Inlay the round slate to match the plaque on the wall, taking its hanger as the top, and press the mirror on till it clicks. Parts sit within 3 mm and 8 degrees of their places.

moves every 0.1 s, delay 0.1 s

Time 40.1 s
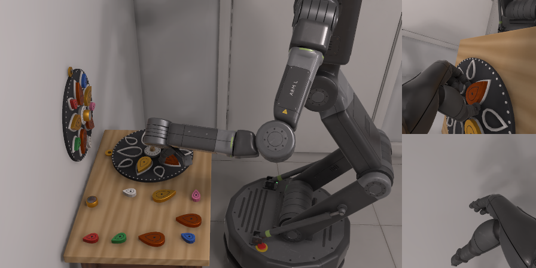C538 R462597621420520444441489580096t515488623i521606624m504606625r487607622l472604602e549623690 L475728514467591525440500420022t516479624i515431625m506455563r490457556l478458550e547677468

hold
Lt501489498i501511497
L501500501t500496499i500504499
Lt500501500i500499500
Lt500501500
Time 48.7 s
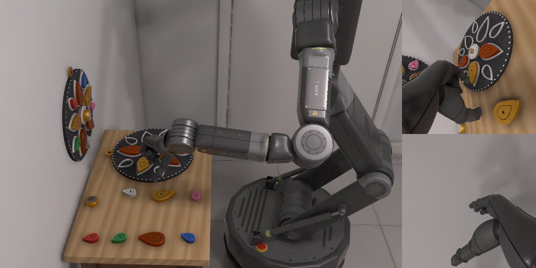C538 R463596621420519444441489580096t515488623i521606624m504606625r487607622l472604602e549623690 L469718484461591489528501404037t515489624i515418626m506456574r490459566l478461559e568672457

L509513485
L502504496
L500500501500500499500
hold
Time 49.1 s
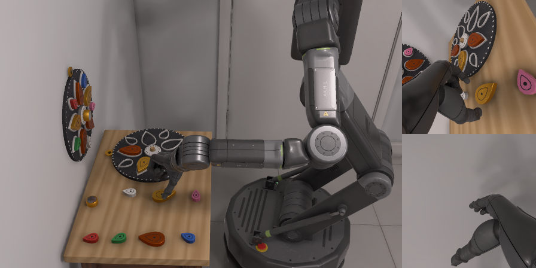C538 R463596621420519444441489580096t515488623i521606624m504606625r487607622l472604602e549623690 L473723476461591486534500406037t515489624i515418626m506456574r490460566l479461560e573673458

L500500501t500497500i501502500
L499508500t500495500i501505500
L499516499t500495500i500505500
L500516500t500496500i500505500
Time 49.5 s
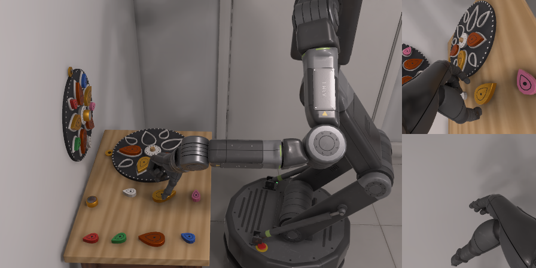C538 R463596621420519444441489580096t515488623i521606624m504606625r487607622l472604602e549623690 L473725476462592487534500406034t515487624i515420626m506456574r490460566l479461560e573673458

L501511501t500496500i500505500
L501506501i500505500
L500502501t500496500i500506500
Lt500496500i500506500
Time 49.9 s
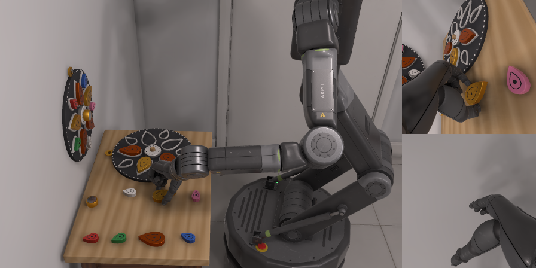C538 R463596621420519444441489580096t515488623i521606624m504606625r487607622l472604602e549623690 L473731476462592487534500406026t515482624i515426626m506456574r490460566l479461560e572675460

Lt500496500i500506500
Lt500498500i500504499
Lt500492499i501509498m500500498r500499498l500499498
L501496500t501486497i502513496m500500497r500500497l501500497
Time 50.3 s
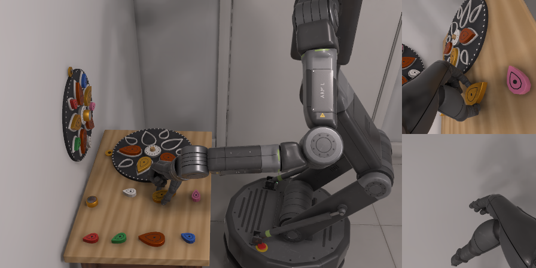C538 R463596621420519444441489580096t515488623i521606624m504606625r487607622l472604602e549623690 L473731476462592487534500406023t515481625i515430626m506456574r490460566l479461560e572675460

L501491501t501485497i502514497m500500497l501499497
L500483501t501484497i502515497m500500497r500500497l501499497
L500476503500498500500m500500497r500500497
L497472514500491500500i501515496m500500497l500500498
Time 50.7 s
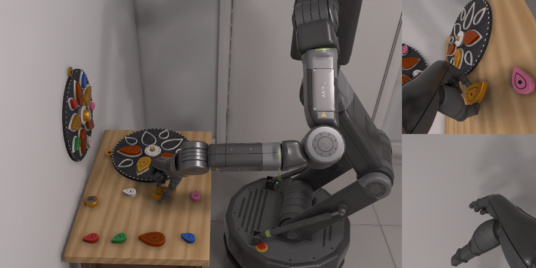C538 R463596621420519444441489580096t515488623i521606624m504606625r487607622l472604602e549623690 L473726476462591486534500406021t515480624i516431626m507456570r490460562l479460556e573674459

L494473528499482500500m500500497r500500497l500500498
L491481540499474500500e498517515
L489489547500469500500m500500497r500499497l500499498e491534533
L487493551501466500500e483545550
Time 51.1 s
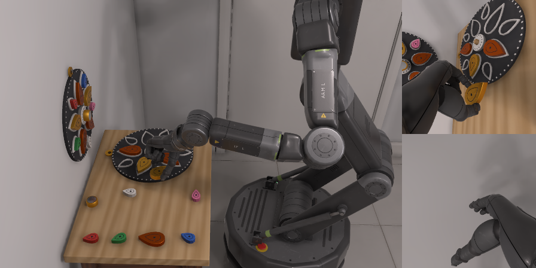C538 R463596621420519444441489580096t515488623i521606624m504606625r487607622l472604602e549623690 L471717489468591475560499420021t515480624i515431625m507456567r491460559l479460553e573676460

L485495551500464501500m500500497l500499498e476546564
L484497552500462501500m500499498r499499498e470541576
L484498554500461501500
L484503557499460500500e462518580
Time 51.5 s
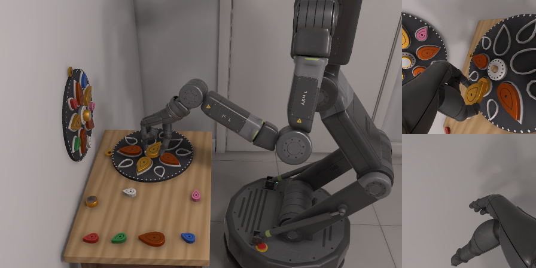C538 R462596621420519444441489580096t515488623i521606624m504606625r487607622l472604602e549623690 L465716511485592463593500463022t515480624i514431625m507456564r490459557l478459551e563695487

L484509559499460499500e454502563
L486515552499464500500m500500499r500498499l500499500e455492544
L489519538499472500500e464489529
L494517524500481500500e476491518
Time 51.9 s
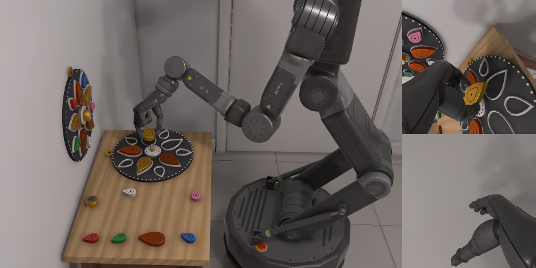C538 R462597621420519444441489580096t515488623i521606624m504606625r487607622l472604602e549623690 L459721534508591460598500518022t515480624i514431625m507455563r490457556l478458551e545697515

L498508509500491501500
L501502501
hold
hold
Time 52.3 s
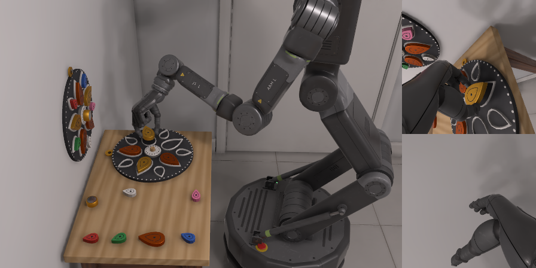C538 R462597621420519444441489580096t515488623i521606624m504606625r487607622l472604602e549623690 L458724539512591461595500530022t515480624i514431625m507455562r490457556l478458551e539695520

L500499499
hold
L500499498
hold
